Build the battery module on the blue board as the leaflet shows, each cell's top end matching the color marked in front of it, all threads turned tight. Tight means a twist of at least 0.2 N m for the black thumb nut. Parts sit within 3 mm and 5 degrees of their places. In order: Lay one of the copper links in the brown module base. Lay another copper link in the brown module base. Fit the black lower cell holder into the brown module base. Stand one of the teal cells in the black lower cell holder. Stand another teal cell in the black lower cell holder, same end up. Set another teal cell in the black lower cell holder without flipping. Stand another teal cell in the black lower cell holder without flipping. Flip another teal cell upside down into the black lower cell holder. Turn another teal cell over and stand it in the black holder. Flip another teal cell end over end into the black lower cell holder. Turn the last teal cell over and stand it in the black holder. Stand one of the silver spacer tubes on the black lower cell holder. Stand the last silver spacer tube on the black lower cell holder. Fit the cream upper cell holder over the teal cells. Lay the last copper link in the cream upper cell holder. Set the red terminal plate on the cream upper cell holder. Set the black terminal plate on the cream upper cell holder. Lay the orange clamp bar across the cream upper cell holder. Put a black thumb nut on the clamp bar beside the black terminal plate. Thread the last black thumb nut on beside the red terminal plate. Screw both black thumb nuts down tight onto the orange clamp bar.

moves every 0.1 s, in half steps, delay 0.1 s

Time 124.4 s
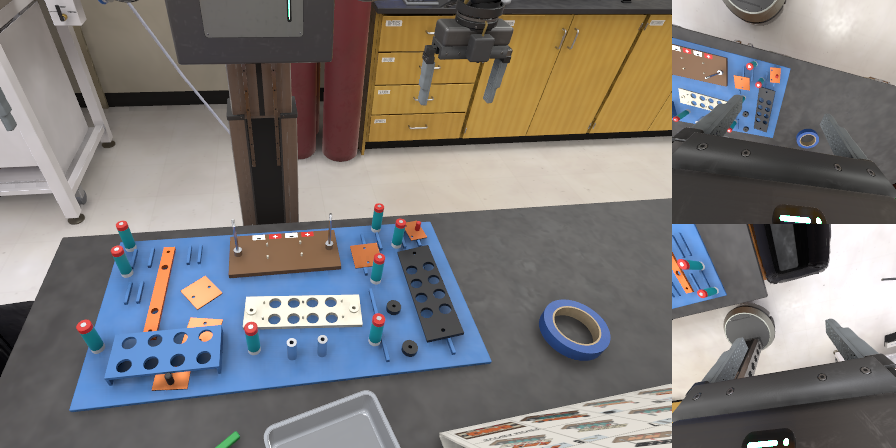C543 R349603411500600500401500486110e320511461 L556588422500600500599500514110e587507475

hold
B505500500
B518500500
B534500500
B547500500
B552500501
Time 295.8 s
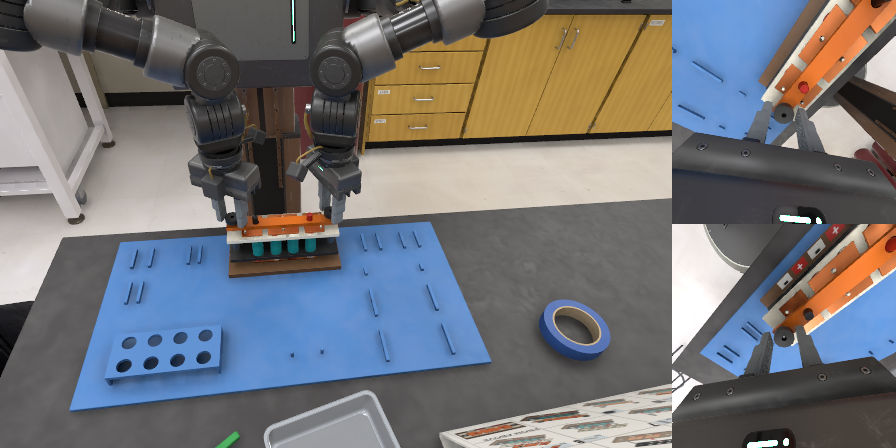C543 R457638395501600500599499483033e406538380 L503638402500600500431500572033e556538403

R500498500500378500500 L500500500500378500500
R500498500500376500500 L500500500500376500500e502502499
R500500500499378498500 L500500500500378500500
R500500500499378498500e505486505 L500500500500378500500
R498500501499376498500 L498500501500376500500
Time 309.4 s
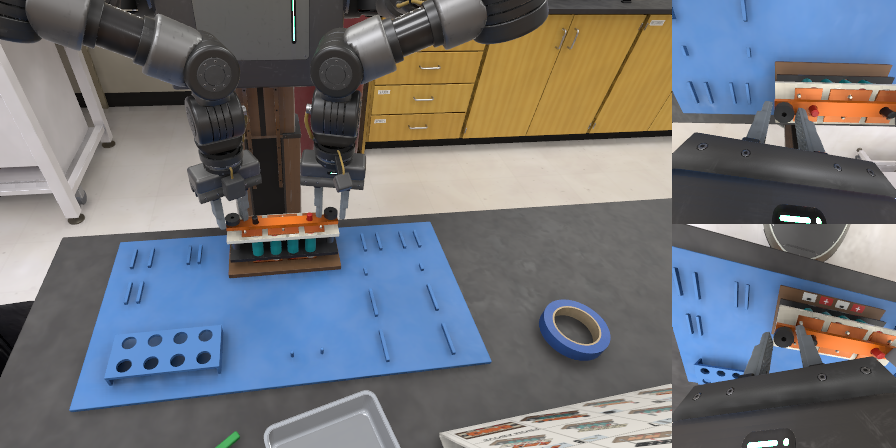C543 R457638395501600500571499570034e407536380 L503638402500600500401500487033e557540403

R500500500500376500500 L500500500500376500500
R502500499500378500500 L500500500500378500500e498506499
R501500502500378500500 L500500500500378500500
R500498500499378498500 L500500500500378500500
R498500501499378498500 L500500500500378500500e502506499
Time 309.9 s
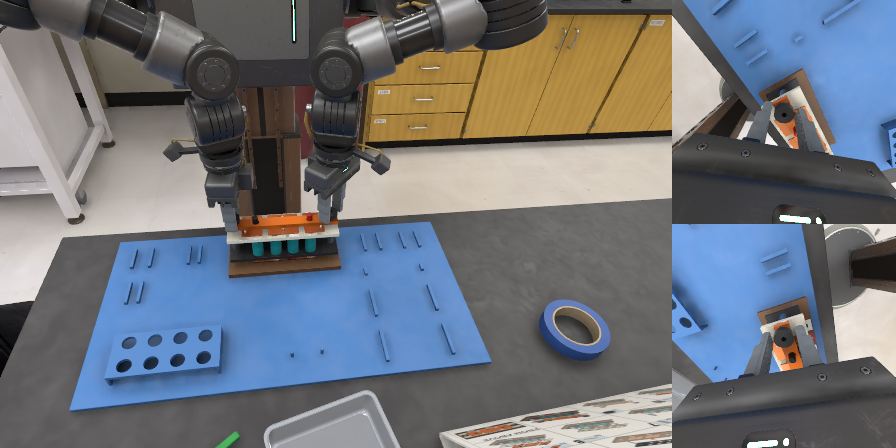C543 R457638395500600501474499597034e409533382 L503638402500600500462500408033e557542403

R500500500499378498500 L500498500500378500500
R500500500498376501500e512482507 L501500502500376500500
R500500500498376501500 L501500502500376500500
R500498500500378500500 L501500502501378502500e504504501
R500500500500378500500 L500500500501378502500
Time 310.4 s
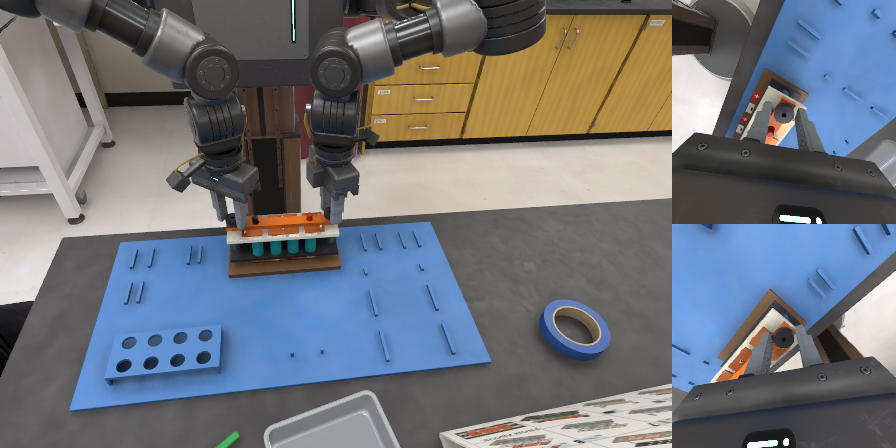C543 R457638395500600500404500527034e411529383 L503638402500600499560500420033e558543403

R500500500500386500467e510484508 L498498501500386500467
R500500500500422500500 L498500501502422499500
hold
R500500500500494500500 L500500500
R498500501 L500500500500500500500
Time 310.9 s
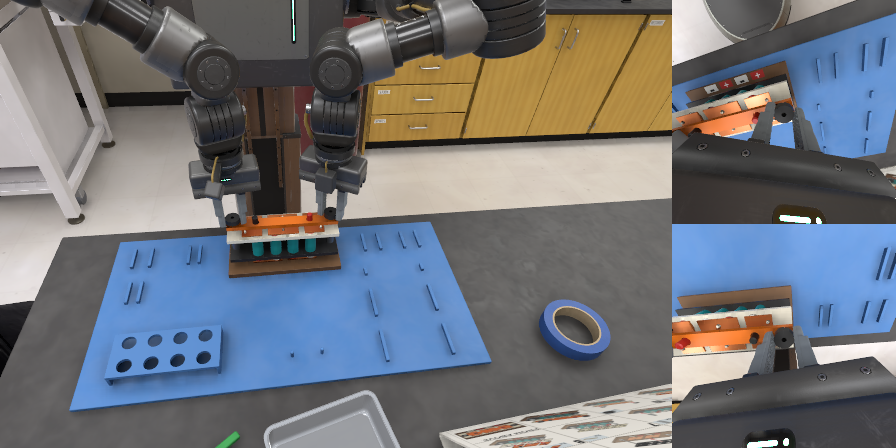C543 R457638395500600500404501473026e412527384 L503638402500600500593500464026e558544403

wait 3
R498500501500546500500 L500500500500546500500
R498500501500592500500 L500500500500592500500
R498500501500622500500 L500500500500620500500e496490501
R498500501500622500500 L500500500500622500500
R498500501502622499500e493510496 L500500500500624500500
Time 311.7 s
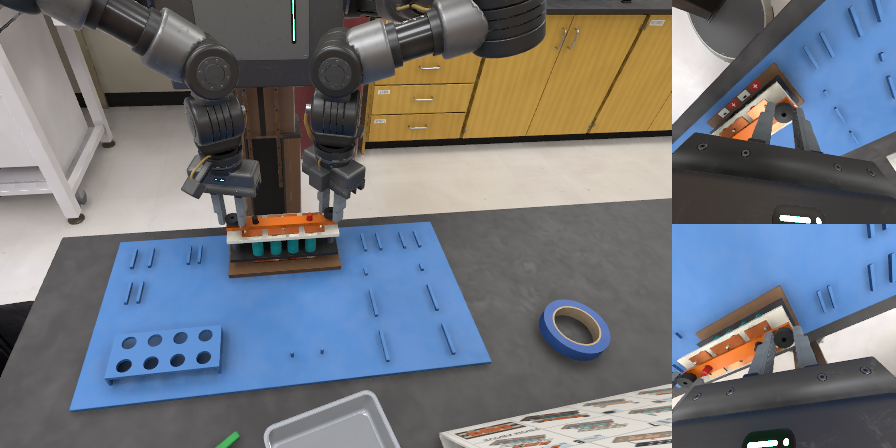C543 R457638395501600500405501532026e410530383 L503638402500600500557500418026e558543403

R498500501502622499500 L500500500500622500500
R499500502501622502500 L500500500500622500500
R499500502501622502500 L501500502500622500500e496490501
R499500502501624502500 L501500502500624500500
R499500502502624499500 L501500502500622500500
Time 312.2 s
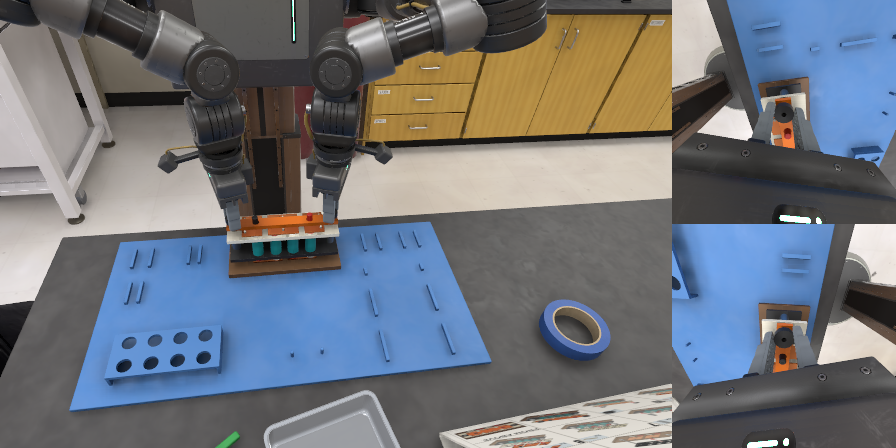C543 R457639395500600500479500598026e409533381 L503638402500600500457500410026e557541403

R499500502502622499500e491508496 L501500502500622500500
R499500502502622499500 L501500502498624501500
R499500502501622502500 L501500502498624501500e494492502
R499500502501624502500 L501500502500624500500
R499500502502624501500 L501500502500622500500
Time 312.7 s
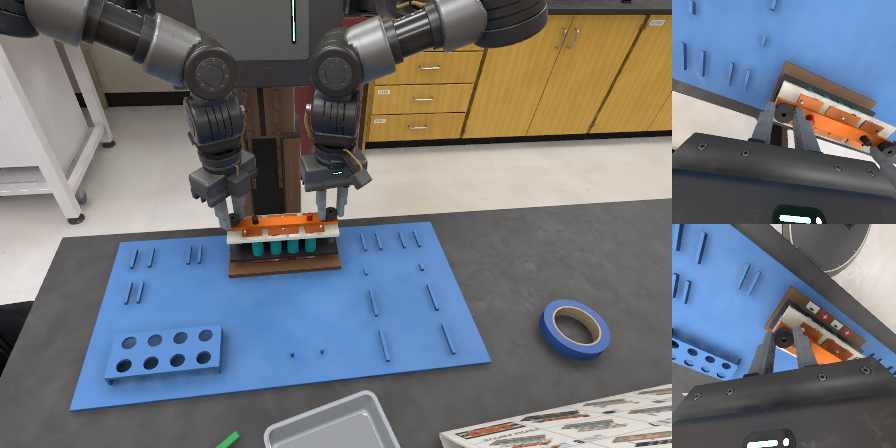C543 R457639395501600500574499568026e407536380 L503638402500600500400500491026e556539403

R499500502502624499500 L501500502500622500500e496490501
R499500502500622500500 L501500502500624500500
R499500502501622502500e499508498 L501500502499624498500
R499500502502622501500 L501500502499622498500
R501500502502622501500 L501500502500622500500
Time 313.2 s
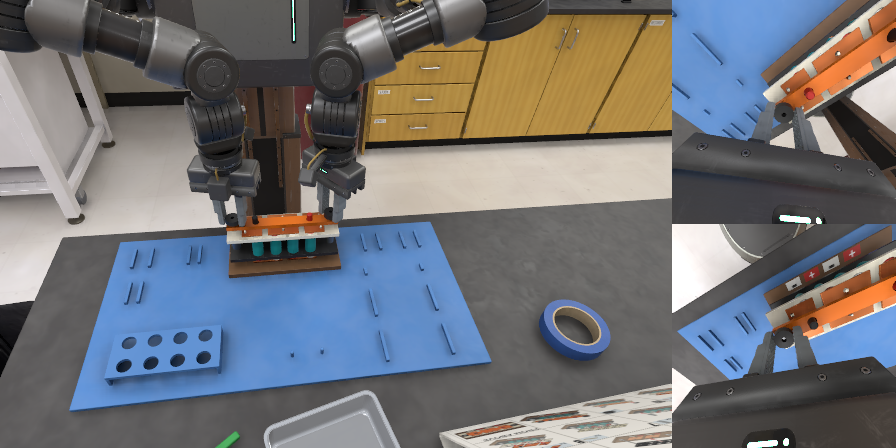C543 R457639395501600500596499470026e406539379 L503638402500600500442500581026e555537403

R501500502501624502500 L501500502500624500500e496490501
R501500502501624502500 L501500502500624500500
R498500501500622500500e498508499 L501500502500622500500
R498500501502622499500 L501500502500622500500
R498500501502622499500 L500500500500622500500
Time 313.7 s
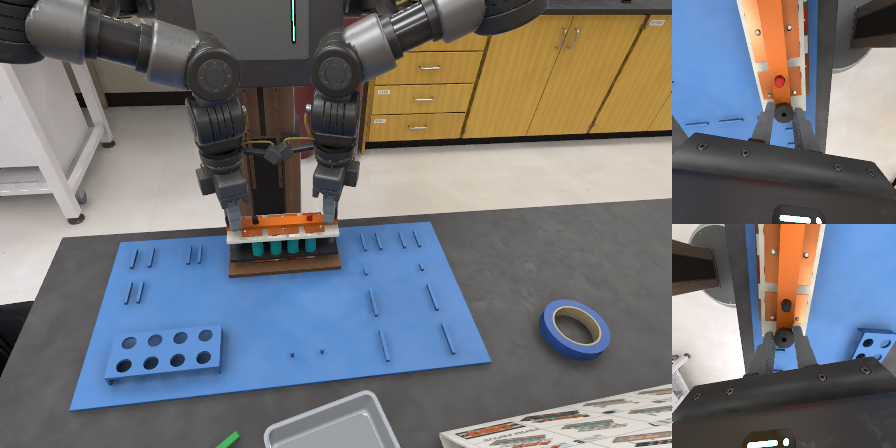C543 R457639395501600500523500403026e405543379 L503638402499600500541500591026e555536404

R498500501502624501500 L500500500498624499500e492490500
R498500501502622501500 L500500500498622501500
R498500501501616502510e499508498 L500500500500616500510
R498500501500578500507 L500500500500578500507
hold
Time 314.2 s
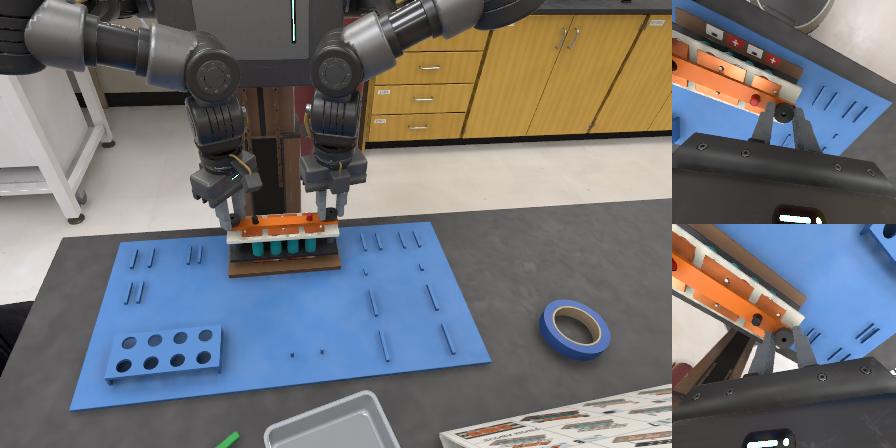C543 R457639395500600500430500428026e404545378 L503638402500600500599500515036e554534404

hold
R501498502500492500500 L500500500500492500500
R501498502500450500500 L500500500500450500500
R501500502500404500500 L501500502500404500500e500502500
R500500500500374500500 L501500502500376500500
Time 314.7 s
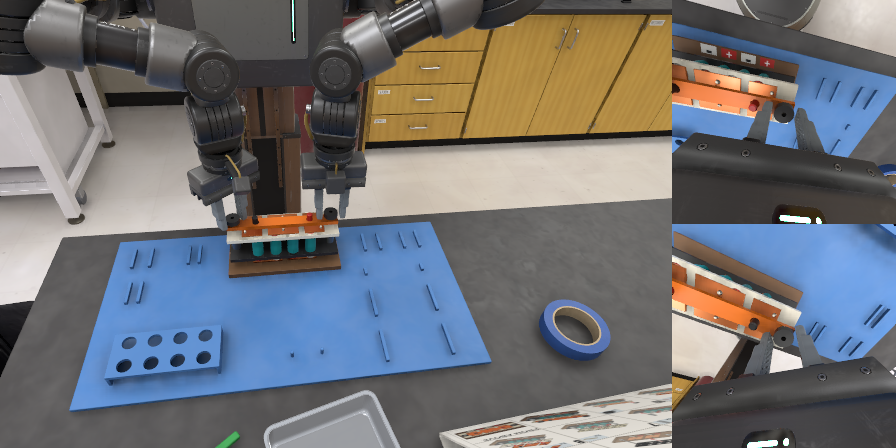C543 R457639395501600500440500420033e404545378 L503638402500600500596500528033e554535404

R500500500500368500500e505482503 L500500500500370500500
R500500500500368500500 L498498501500368500500
R500500500500368500500 L500500500500368500500
R500500500500368500500e505486503 L500500500500368500500e504506501
R500500500499368498500 L500500500500368500500
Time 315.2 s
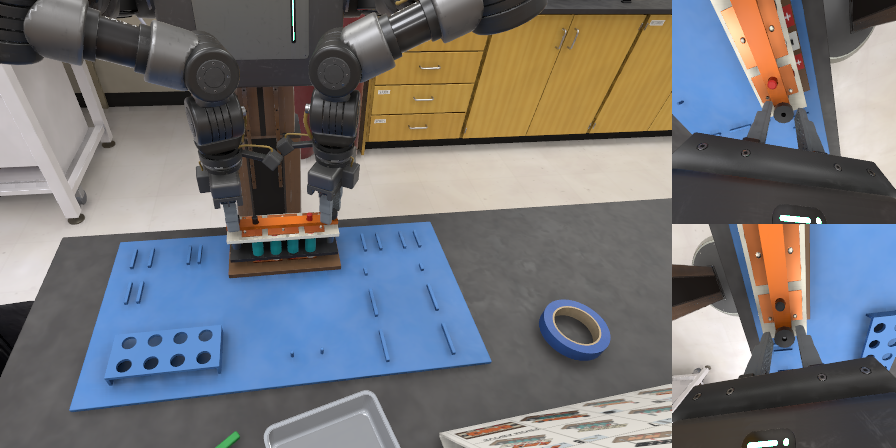C543 R457639395500600501545501411033e405542379 L503638402500600500519500598033e555537403

R501500502499368498500 L500498500500370500500
R498498501498368499500e507482504 L501500502500370500500e506506500
R500498500498370501500 L500500500500370500500
R500500500500368500500 L500500500500368500500
R500500500500368500500 L500500500500368500500
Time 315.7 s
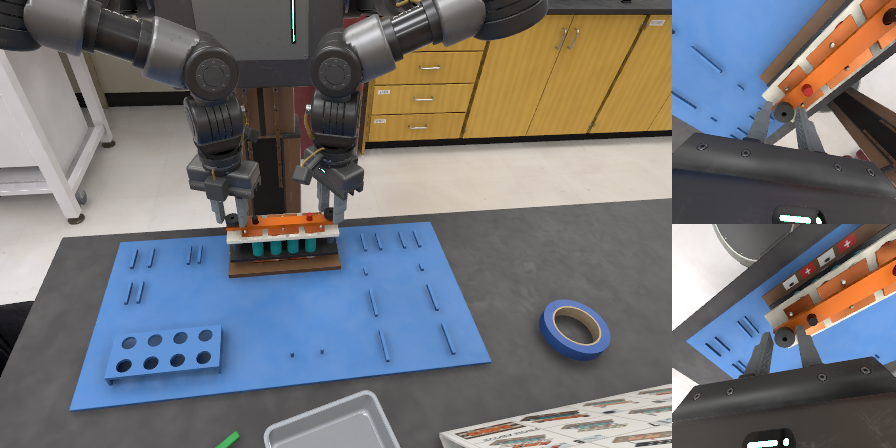C543 R457639395500600500600500501033e407538380 L503638402500600500420500561033e556539403

R500500500499368498500e505484505 L500500500500368500500e502504499
R500500500500370500500 L498500501500370500500
R501500502500368500500 L500498500500370500500
R501500502500368500500 L501500502500370500500
R500500500499368498500e506482507 L502500499500368500500e502506499
